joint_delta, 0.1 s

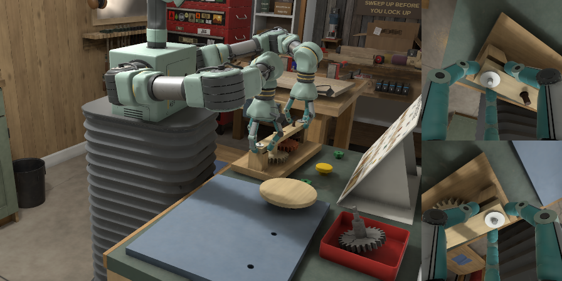R joints 100 22 -89 114 -116 110 37, 410 -46 102, 0 -1 -100, -94 -33 0, 42, tips 0 -29 146, 25 15 146, -24 15 146. L joints 108 49 -103 109 -112 105 -15, 469 251 101, 0 0 -100, 76 -65 0, 41, tips 0 29 146, 25 -14 147, -24 -15 146. Torso joints 331. Base. Camera 732 -1208 565, -36 86 -35, 92 40 4

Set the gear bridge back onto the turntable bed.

R529501511489525517472506t500497500i502501500m498501500 L525498504490515525485508t500503500i502498500m495499501 B500500500
